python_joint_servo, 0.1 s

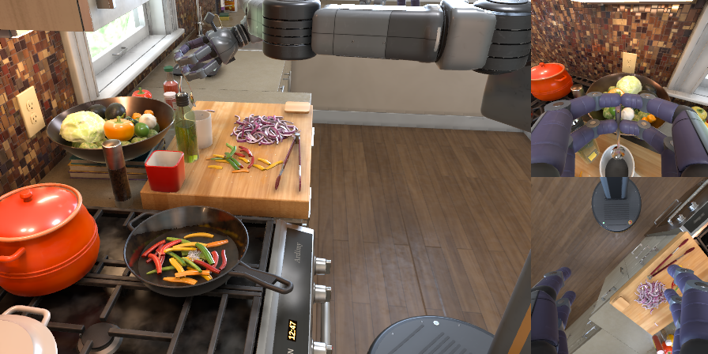R joints 112 32 -82 120 116 -97 1, 451 26 419, 0 0 -100, 0 100 0, 151, tips 22 -87 176, 22 87 176, -22 87 176, -22 -87 176. L joints 90 45 -94 76 -156 97 7, 796 468 298, 36 85 -39, 92 -39 0, 0, tips 22 10 155, 22 -7 155, -22 -12 156, -22 9 156. Torso joints 797. Camera -280 1010 687, 66 -52 -53, -62 -78 -1
right.servo_j([1.958, 0.560, -1.429, 2.091, 2.032, -1.697, 0.013])
right.gripper.move(0.151)
right.move_thumb(0.022, -0.087, 0.176)
right.move_index(0.022, 0.087, 0.176)
right.move_middle(-0.022, 0.087, 0.176)
right.move_ring(-0.022, -0.087, 0.176)
left.servo_j([1.567, 0.781, -1.633, 1.334, -2.721, 1.686, 0.123])
left.gripper.move(0.000)
left.move_thumb(0.022, 0.010, 0.155)
left.move_index(0.022, -0.007, 0.155)
left.move_middle(-0.022, -0.012, 0.156)
left.move_ring(-0.022, 0.009, 0.156)
torso.move(0.797)

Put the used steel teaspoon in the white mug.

left.servo_j([1.576, 0.769, -1.667, 1.321, -2.703, 1.673, 0.145])
left.move_thumb(0.022, 0.009, 0.155)
left.move_index(0.022, -0.005, 0.154)
left.move_middle(-0.022, -0.009, 0.155)
left.move_ring(-0.022, 0.006, 0.154)
